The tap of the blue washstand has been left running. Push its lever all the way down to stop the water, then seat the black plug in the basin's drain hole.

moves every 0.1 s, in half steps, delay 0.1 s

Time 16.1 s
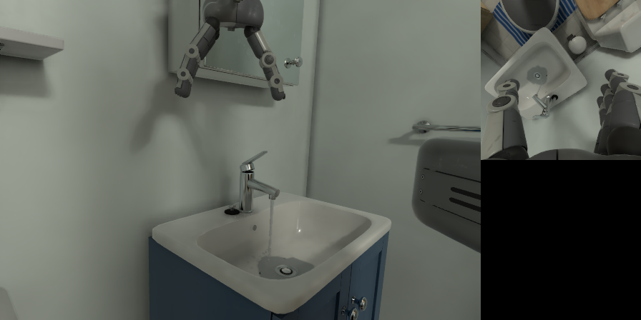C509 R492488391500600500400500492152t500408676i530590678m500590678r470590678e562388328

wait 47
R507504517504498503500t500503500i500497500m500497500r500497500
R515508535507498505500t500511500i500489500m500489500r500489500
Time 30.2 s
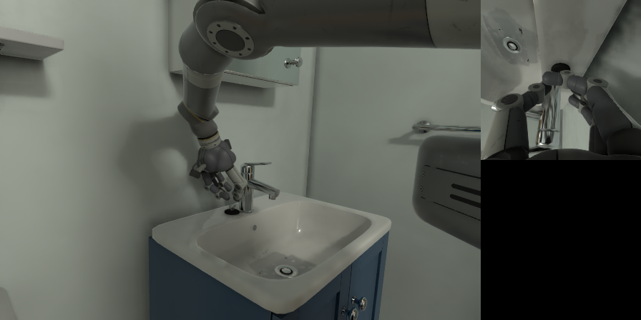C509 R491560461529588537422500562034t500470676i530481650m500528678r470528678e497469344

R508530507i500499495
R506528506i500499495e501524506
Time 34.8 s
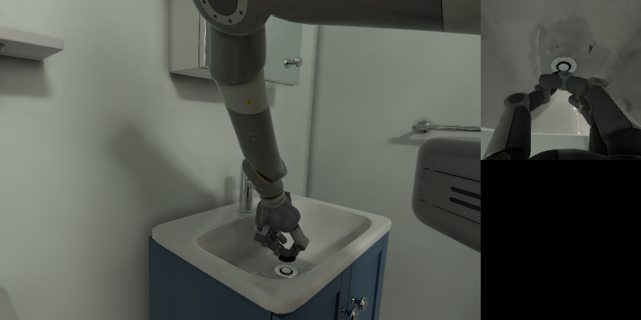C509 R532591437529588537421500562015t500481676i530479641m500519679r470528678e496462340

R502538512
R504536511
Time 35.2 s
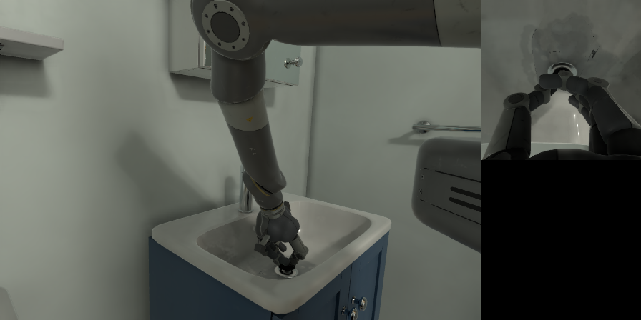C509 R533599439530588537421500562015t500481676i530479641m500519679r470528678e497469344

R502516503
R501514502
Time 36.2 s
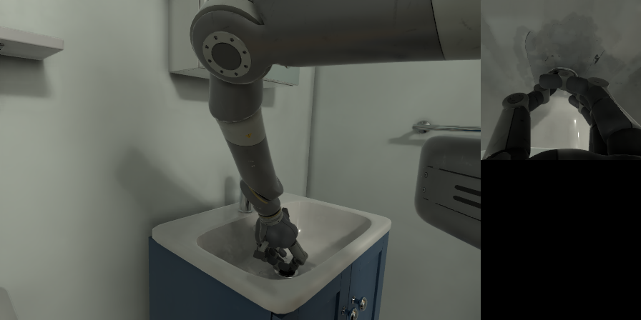C509 R533603440532588536422503562015t500480676i530479641m500518678r470528678e496477344

R501534497
hold
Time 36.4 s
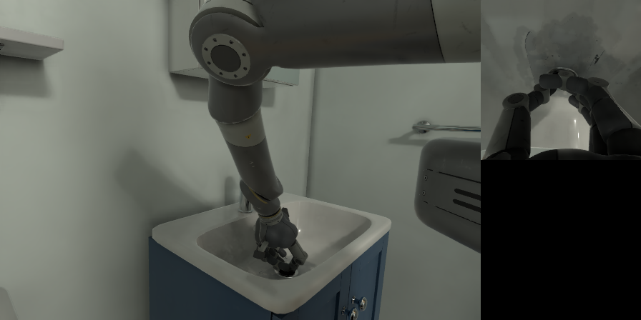C509 R533603440532588536422503562015t500480676i530479641m500518678r470528678e496477344

Rt500501500m500499500
R501524497t500501500
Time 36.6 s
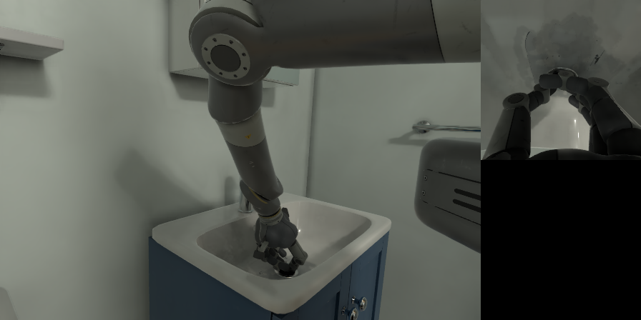C509 R533603440532588536422503562015t500480676i530479641m500518678r470528678e496477344

R501514497t500499500i500501500m500501500r500501500
R499506498t500497500i500502501m500502500r500503500
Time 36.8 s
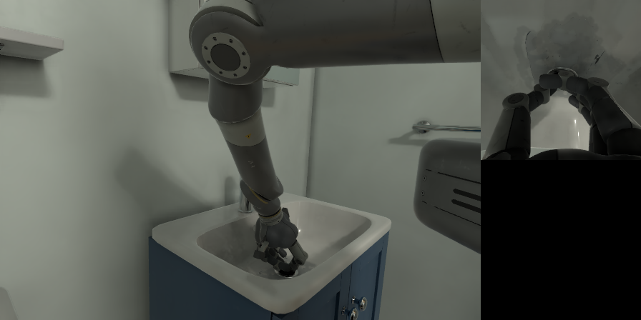C509 R534603440532588536422503562015t500481676i530479641m500519678r470528678e496477344

R499502498498500501500t500496500i500503501m500503500r500504500
R499498498t500495500i500504502m500504500r500505500
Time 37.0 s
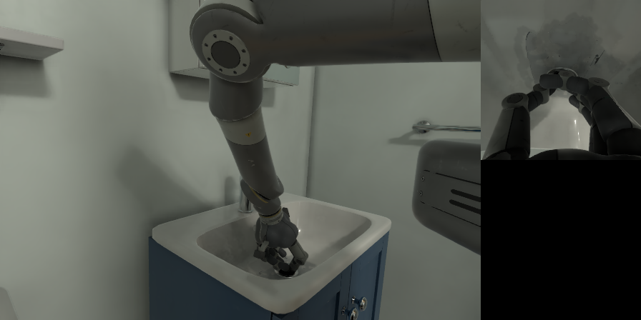C509 R533603440532588535422503562018t500479676i530480642m500520677r470529678e497476344

R499492498t500485500i500524521m500515501r500511500
R499486498t500482500i500531525m500519500r500514500
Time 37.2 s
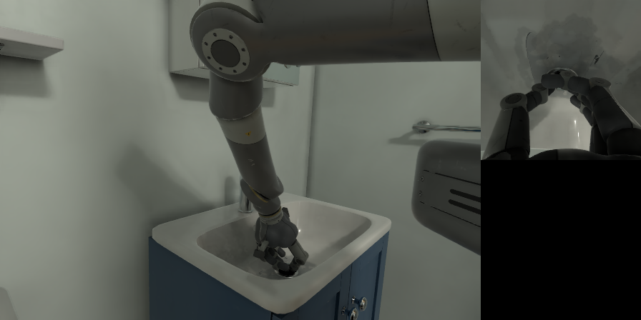C509 R533603440531588535422503562023t500476676i530483643m500522678r470532678e497475344

R498482497i500536525m500515500r500510500
R495470491501500502500i500529516m500507500r500503500
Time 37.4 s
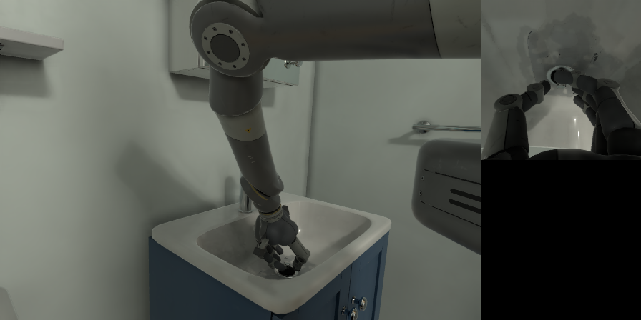C509 R533601440531588535422503562046t500465676i530503663m500535678r470541678e497474344

R491458489502498503500i500523509r500497500
R490446483i500519507r500496500
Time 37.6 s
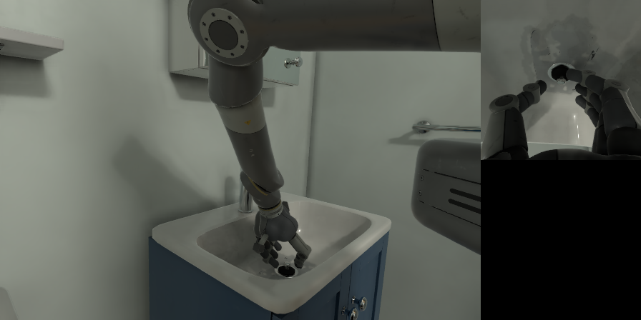C509 R532597439530588535422502562055t500460676i530521672m500538678r470543678e496471343

R489438476503500501500i500514504
R483430466
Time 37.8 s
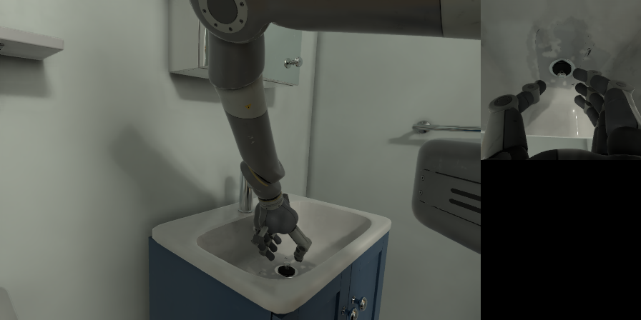C509 R531591437529588536421501562056t500459676i530532676m500539678r470540678e496464341

R480426461500500500500i500504501
R480428461e494454439
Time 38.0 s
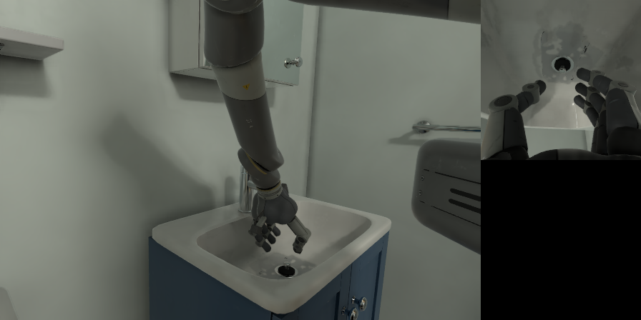C509 R529582432529588537421500561056t500459676i530537677m500539678r470539678e496458335

R484436463e494464439
R485444469e496472447
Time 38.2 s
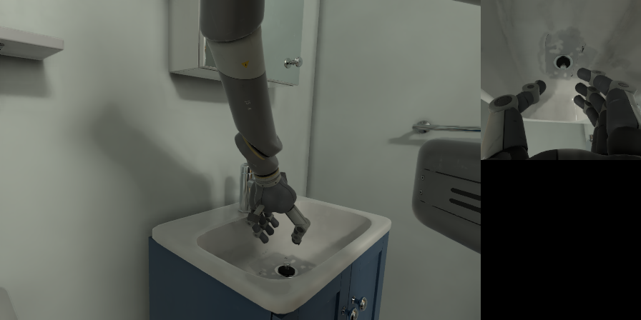C509 R527574428528588537421500561056t500459676i530538678m500539678r470539678e495452329

R487450473
R489458476
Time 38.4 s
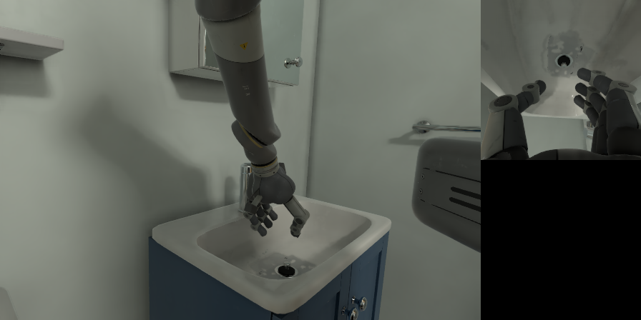C509 R525568425529588537421500561056t500459676i530538678m500539678r470539678e495448323

R491466480
R496480489
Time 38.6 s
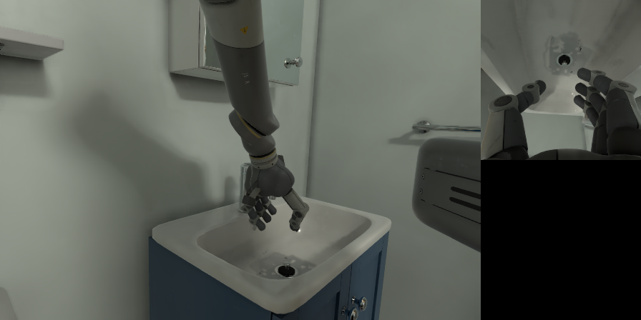C509 R524564422529588537421500561056t500459676i530538678m500539678r470539678e495444318

hold
hold
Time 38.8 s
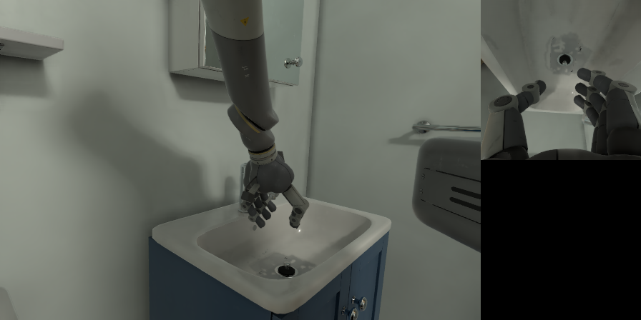C509 R524562421529588537421500561056t500459676i530538678m500539678r470539678e495443316

hold
hold
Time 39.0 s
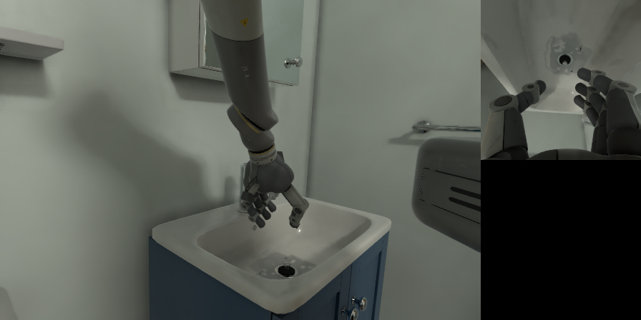C509 R524562421529588537421500562056t500459676i530538678m500539678r470539678e495443316

hold
hold
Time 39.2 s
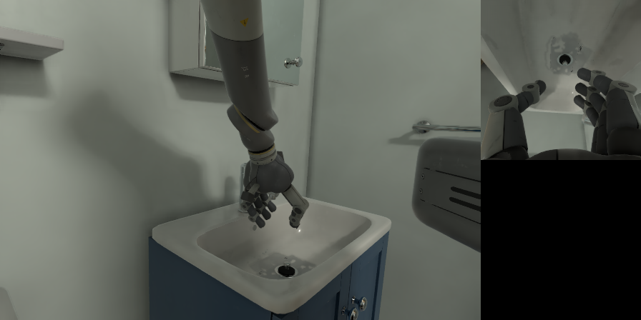C509 R524562421529588537421500562056t500459676i530538678m500539678r470539678e495443316

hold
hold
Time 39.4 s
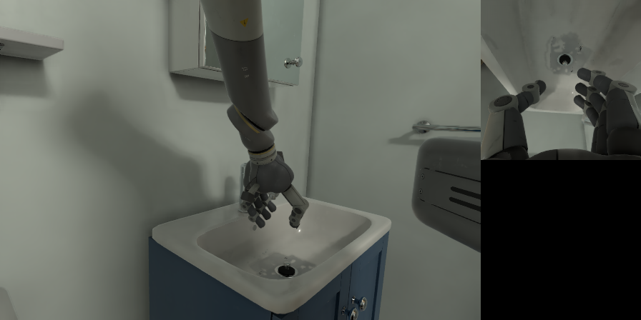C509 R524562421529588537421500562056t500459676i530538678m500539678r470539678e495443316

hold
hold
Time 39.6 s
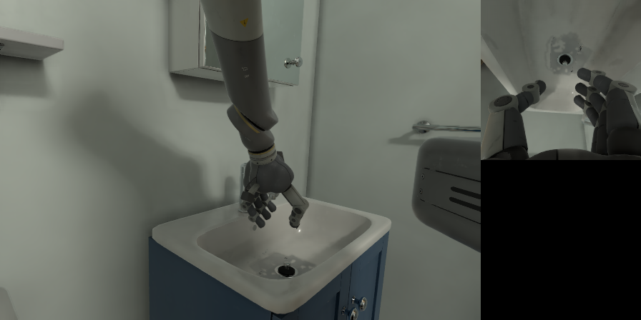C509 R524562421529588537421500562056t500459676i530538678m500539678r470539678e495443316

hold
hold
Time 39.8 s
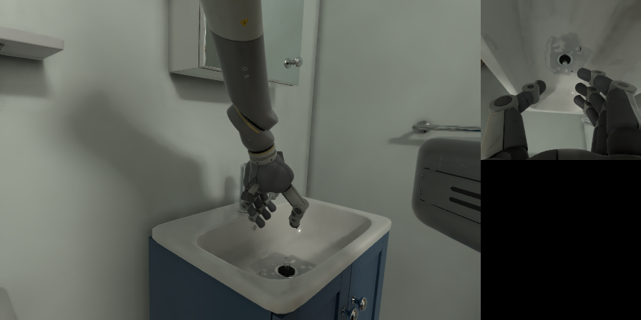C509 R524562421529588537421500562056t500459676i530538678m500539678r470539678e495443316

hold
hold
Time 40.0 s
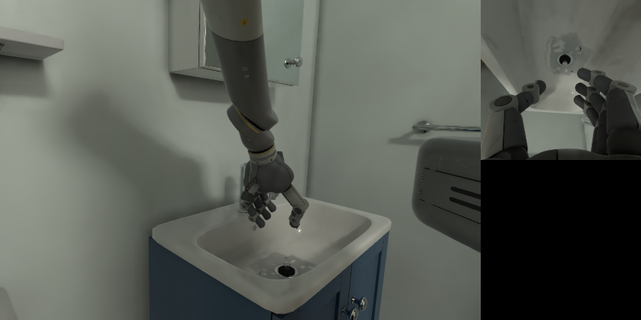C509 R524562421529588537421500562056t500459676i530538678m500539678r470539678e495443316

hold
hold
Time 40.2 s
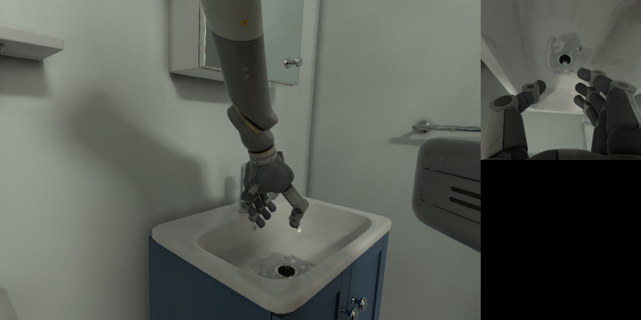C509 R524562421529588537421500562056t500459676i530538678m500539678r470539678e495443316

done
